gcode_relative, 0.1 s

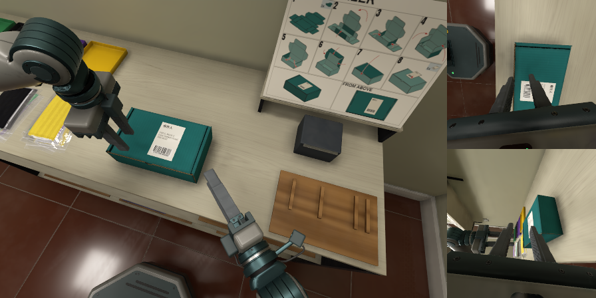R 579 -207 162, 68 71 -16, -11 -11 -99, 41. L 622 40 158, 1 0 -100, 98 22 1, 36. Base. Camera 446 -273 629, 42 12 -90, 29 -96 0

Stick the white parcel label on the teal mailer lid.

T1 G91 G1 X0.4 Y0.0 Z0.1
T2 G91 G1 X-5.1 Y21.1 Z6.4 A0.0 B-0.1 C3.6 S47.9
